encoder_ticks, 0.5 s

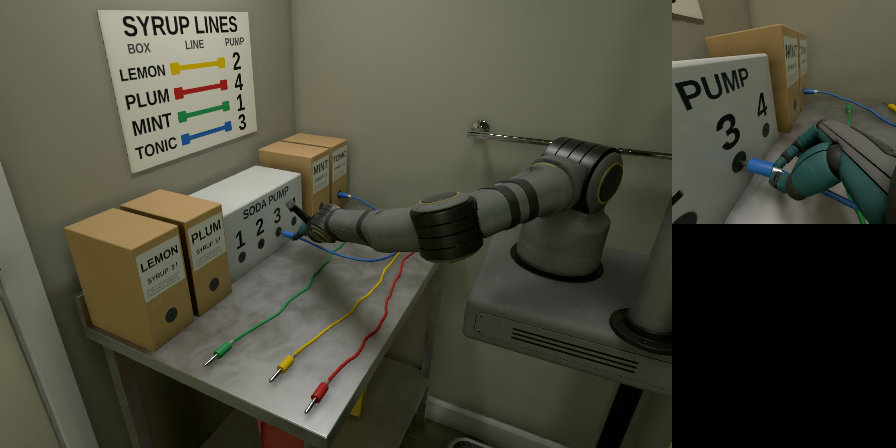R joints -60 96 -70 93 59 15 106, 622 -39 52, 76 -1 -64, -2 -100 0, 0, tips 11 32 103, 13 48 104, 6 38 53. Torso joints 589. Base. Camera 105 769 539, 41 -81 -43, -89 -45 0
1362,3141,1255,3104,2716,2215,3258,0,11,32,103,13,48,104,6,38,53,589,0,0,2048

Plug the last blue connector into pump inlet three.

1402,3171,1222,3029,2705,2251,3286,0,14,44,99,16,37,100,6,37,53,589,0,0,2048
